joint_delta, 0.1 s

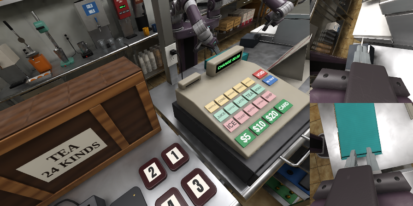R joints 8 61 2 57 -145 -77 59, 578 -134 167, -12 57 -81, 98 19 -2, 26. L joints 10 61 19 40 144 -105 -86, 449 383 172, -71 45 -54, 69 33 -64, 0. Torso joints 730. Base. Camera 1324 -667 579, -75 5 -66, 26 94 -22

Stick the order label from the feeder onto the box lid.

L500501500500500500500501
